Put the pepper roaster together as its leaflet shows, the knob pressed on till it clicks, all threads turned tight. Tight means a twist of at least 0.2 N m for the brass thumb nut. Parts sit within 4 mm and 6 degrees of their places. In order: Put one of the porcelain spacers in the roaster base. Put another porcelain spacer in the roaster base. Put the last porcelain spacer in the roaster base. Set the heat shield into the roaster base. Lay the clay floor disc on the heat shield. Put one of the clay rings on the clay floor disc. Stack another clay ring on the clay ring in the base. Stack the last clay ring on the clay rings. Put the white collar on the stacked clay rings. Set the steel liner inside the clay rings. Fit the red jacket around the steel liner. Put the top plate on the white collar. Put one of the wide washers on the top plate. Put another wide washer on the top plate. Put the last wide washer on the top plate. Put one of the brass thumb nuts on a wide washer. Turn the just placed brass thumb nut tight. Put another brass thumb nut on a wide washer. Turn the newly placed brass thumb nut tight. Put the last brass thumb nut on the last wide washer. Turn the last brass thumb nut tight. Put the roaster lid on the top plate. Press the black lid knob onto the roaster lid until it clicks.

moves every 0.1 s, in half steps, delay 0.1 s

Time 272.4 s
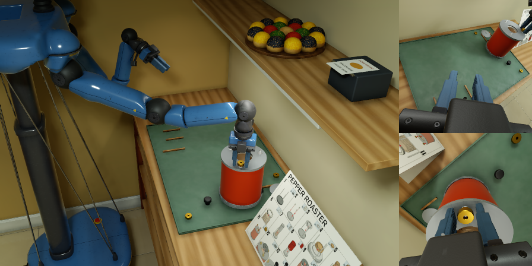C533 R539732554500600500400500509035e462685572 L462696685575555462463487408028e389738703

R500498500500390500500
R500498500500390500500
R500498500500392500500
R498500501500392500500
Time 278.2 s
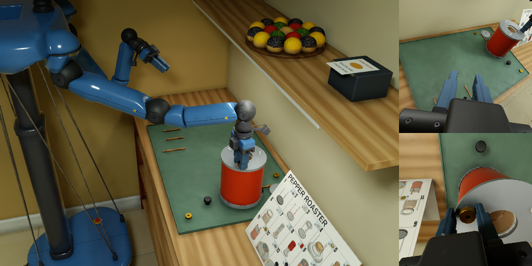C533 R539732554500600500449500586035e462685572 L462696685575555462463487408028e389738703

R498498501500392500500
R499500498500392500500
R499500498500390500500
R500498500500390500500
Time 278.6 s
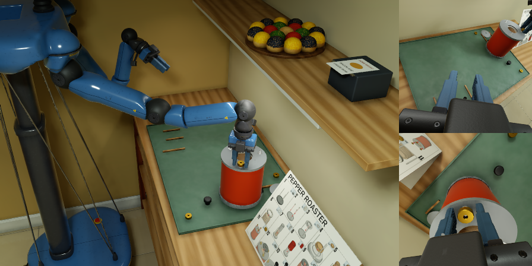C533 R539732554500600500402500520035e462685572 L462696685575555462463487408028e389738703

R500500500501392502500
R498500501501390502500
R498498501500390500500
R500498500502390499500
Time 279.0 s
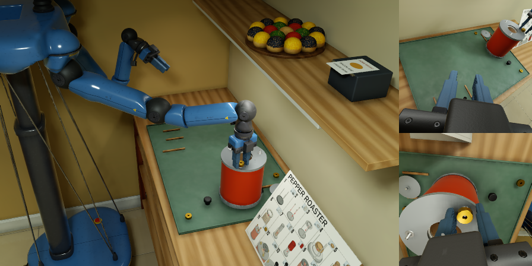C533 R539732554499600500420500440035e462685572 L462696685575555462463487408028e389738703

R500498500500390500500
R500498500500390500500
R500500500500392500500
R500500500500392500500
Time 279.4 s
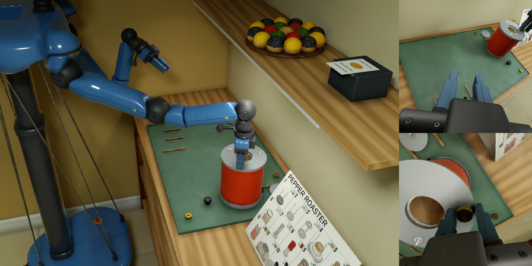C533 R539732554500600500491500400035e462685572 L462696685575555462463487408028e389738703

R498500501500390500500
R500498500500390500500
R500498500500390500500
R500498500502392499500
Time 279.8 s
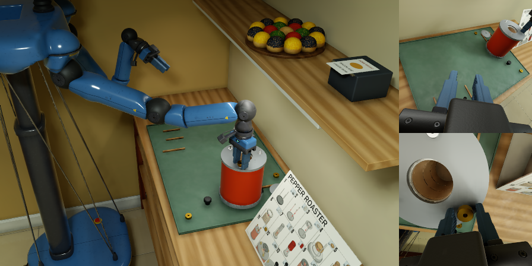C533 R539732554500600500568500427035e462685572 L462696685575555462463487408028e389738703

R498500501502392499500
R499500498500390500500
R499500498500390500500
R500498500500390500500
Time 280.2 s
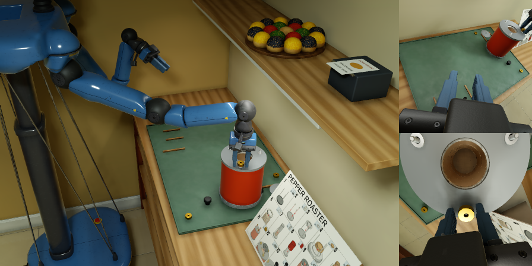C533 R539732554500600500600500501035e462685572 L462696685575555462463487408028e389738703

R498498501500392500479
R498498501499392498500
R500500500500398500500
R500500500500436500500
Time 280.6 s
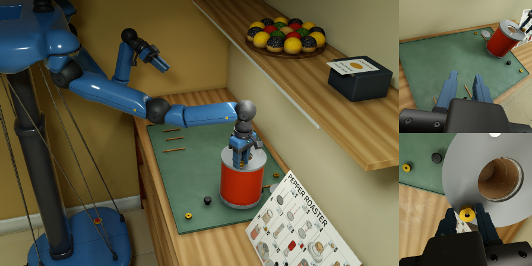C533 R539732554500600500566500575035e462685572 L462696685575555462463487408028e389738703

hold
R497500497500498500500
hold
hold
hold
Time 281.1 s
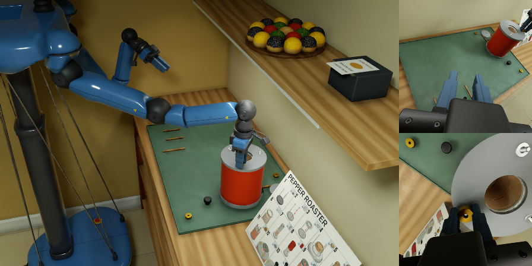C533 R539732554500600500542500591024e462685572 L462696686575555462463487408028e389738703

R497500497500548500500
R497500497500594500500
R497500497500608500500
R497500497500610500500
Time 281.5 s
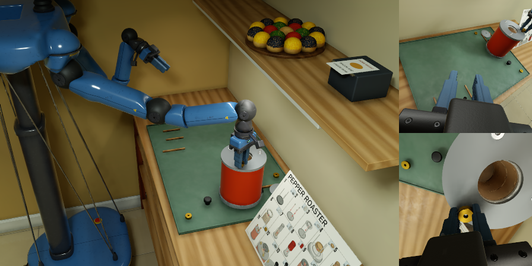C533 R539732554500600500577500564024e462685572 L462696686575555462463487408028e389738703

R498498496500612500500
R498498496500614500500
R498498496500612500500
R498498496500612500500
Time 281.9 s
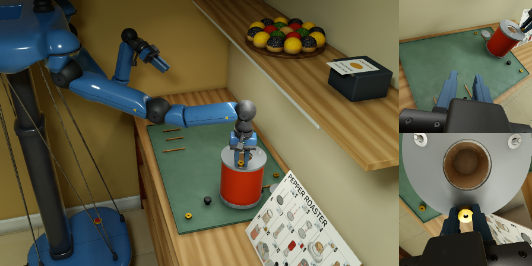C533 R539732554500600500599500486024e462685572 L462696686575555462463487408028e389738703

R497498497500612500500
R498498496500612500500
R498498496500612500500
R498498496500612500500
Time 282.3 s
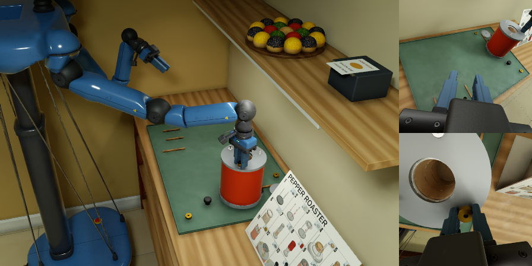C533 R539732554500600500556500417024e462685572 L462696686575555462463487408028e389738703

R498498496500612500500
R498498496500612500500
R498498496500612500500
R498498496500612500500
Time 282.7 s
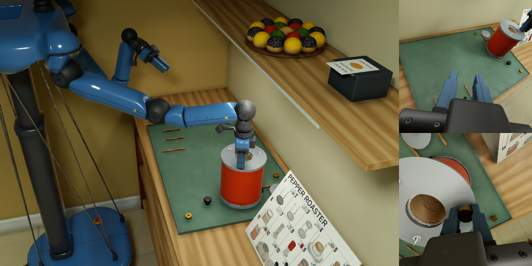C533 R539732554500600500475500403024e462685572 L462696686575555462463487408028e389738703

R498498496501612502500
R498498496501612502500
R498498496500612500500
R498498496500612500500
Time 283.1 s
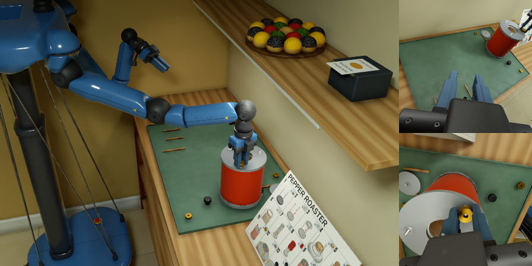C533 R539732554500600500412500453024e462685572 L462696686575555462463487408028e389738703

R498498496500612500500
R498498496500612500500
R498498496500612500500
R498498496500612500500
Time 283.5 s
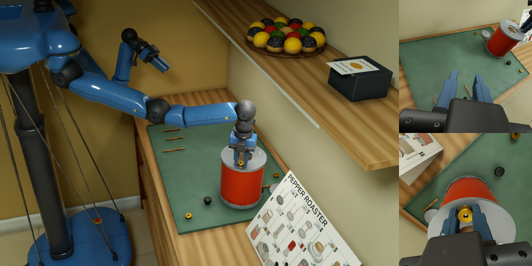C533 R539732554500600500406500534024e462685572 L462696686575555462463487408028e389738703

R498498496501612502500
R498498496501612502511
R497498497500612500500
R497498497500598500500
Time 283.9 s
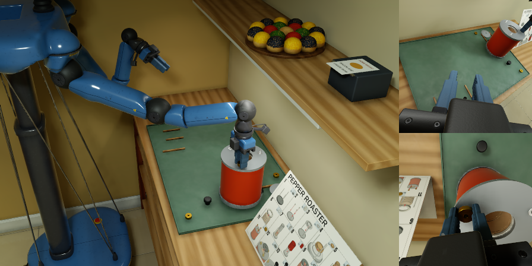C533 R539732554500600500463500593024e462685572 L462696686575555462463487408028e389738703

R497498497501520502500
R497498497501436502500
R499498498500398500500
R500498500499392498500
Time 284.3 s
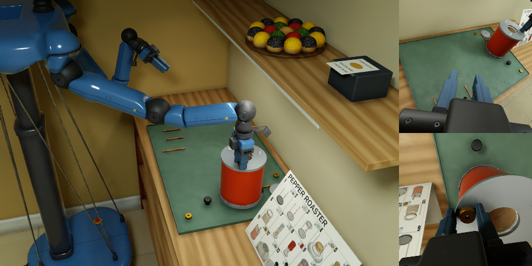C533 R539732554500600500458499591035e462685572 L462696685575555462463487408028e389738703

R501498502500390500500
R501500502500390500500
R500500500500390500500
R497500499500390500500
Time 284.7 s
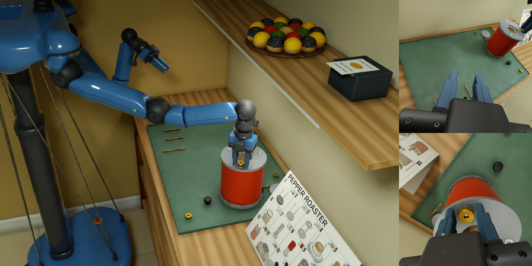C533 R539732554500600500405500530035e462685572 L462696686575555462463487408028e389738703

R498498501500390500500
R500500500500390500500
R500500500500390500500
R500498500500392500500
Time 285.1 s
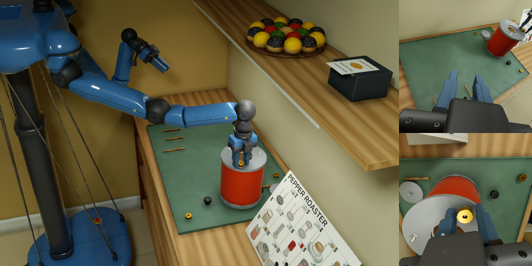C533 R539732554500600500414500448035e462685572 L462696685575555462463487408028e389738703

R498498501500392500500
R498500501500390500500
R498500501501390502500
R500498500501392502500
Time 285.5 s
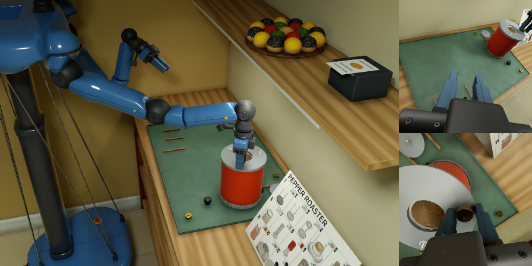C533 R539732554500600500481500402035e462686572 L462696685575555462463487408028e389738703

R500498500500392500500
R500500500499390498500
R500500500500390500500
R500500500500390500500
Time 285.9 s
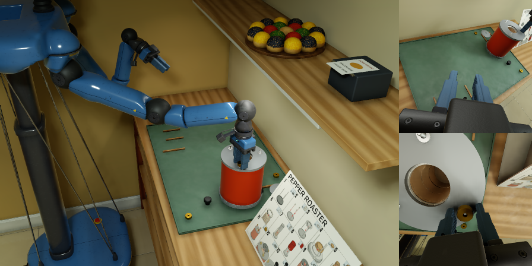C533 R539732554500600500560500420035e462685572 L462696685575555462463487408028e389738703

R500498500500390500500
R497498499500390500500
R500498500500392500500
R500500500500392500500
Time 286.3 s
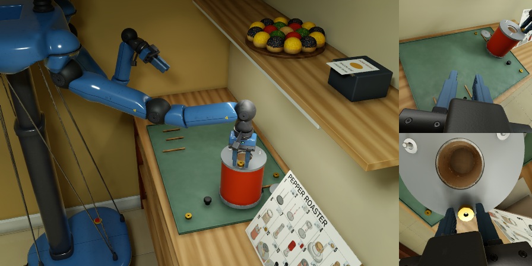C533 R539732554500600500600500491035e462685572 L462696685575555462463487408028e389738703

R500500500500390500500
R498500501500390500479
R500498500502392499500
R500498500502398499500
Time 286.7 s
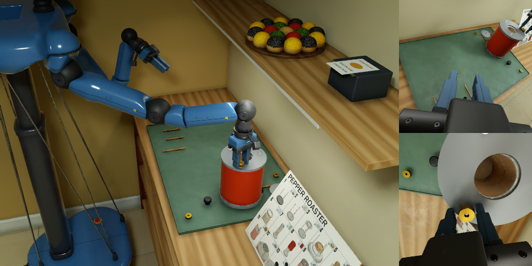C533 R539732554500600500573500568035e462685572 L462696685575555462463487408028e389738703

R499498498500436500500
hold
hold
hold
